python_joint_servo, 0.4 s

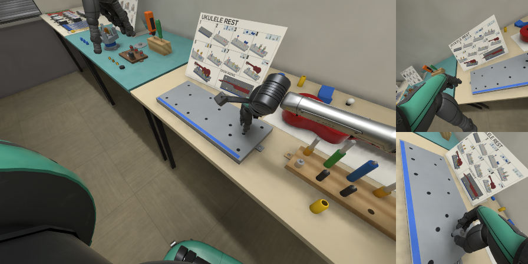R joints 83 19 -85 94 -135 73 -119, 531 63 63, -1 -3 -100, 95 31 -2, 13, tips 16 31 124, 24 58 125, 6 59 125, -10 43 56, -22 42 51. L joints 4 90 36 109 89 -85 19, 448 419 325, 0 -1 -100, -100 0 0, 96, tips 15 12 123, 21 -106 124, 4 -106 125, -13 -107 122, -28 -104 102. Torso joints 238. Base. Head 25 42. Camera 132 35 464, 58 31 -75, 41 -91 -5
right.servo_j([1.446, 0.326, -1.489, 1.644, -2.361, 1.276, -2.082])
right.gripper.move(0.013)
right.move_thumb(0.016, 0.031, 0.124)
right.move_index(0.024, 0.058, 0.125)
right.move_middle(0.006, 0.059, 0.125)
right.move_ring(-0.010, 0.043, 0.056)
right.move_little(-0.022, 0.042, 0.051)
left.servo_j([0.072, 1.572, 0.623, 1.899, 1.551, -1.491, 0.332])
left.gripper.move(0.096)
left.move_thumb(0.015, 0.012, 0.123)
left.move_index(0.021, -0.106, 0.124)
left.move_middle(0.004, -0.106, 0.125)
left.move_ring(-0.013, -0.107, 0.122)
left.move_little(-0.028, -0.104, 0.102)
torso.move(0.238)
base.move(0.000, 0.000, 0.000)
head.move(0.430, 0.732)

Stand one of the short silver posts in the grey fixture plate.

right.servo_j([1.433, 0.323, -1.501, 1.634, -2.377, 1.260, -2.076])
right.gripper.move(0.000)
right.move_thumb(0.017, 0.039, 0.122)
right.move_index(0.022, 0.052, 0.123)
right.move_middle(0.006, 0.056, 0.125)
right.move_ring(-0.010, 0.043, 0.055)
right.move_little(-0.021, 0.041, 0.051)
